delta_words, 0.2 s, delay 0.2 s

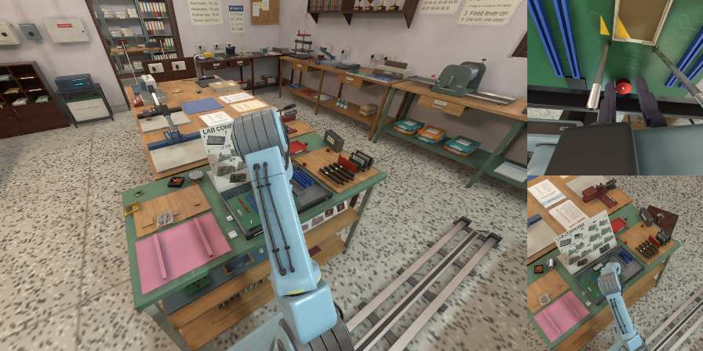R 55 633 592, 0 100 0, 63 0 78, 27. Base. Camera 667, 0 62 79, 100 0 0

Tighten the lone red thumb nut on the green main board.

R left 2 away 8 cw 49 close 27 B500500500
